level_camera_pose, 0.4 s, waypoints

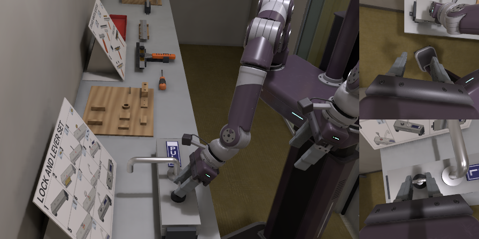R 65 762 787, -58 81 -4, -8 0 100, 35. L 322 533 684, -33 93 14, 3 -14 99, 60. Base. Camera 879, 5 56 83, 100 -8 0
R516691447442581496492500600035 L581633421467593514503486599060 B500500500

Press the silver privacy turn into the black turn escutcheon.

R516691447442582496492500600001
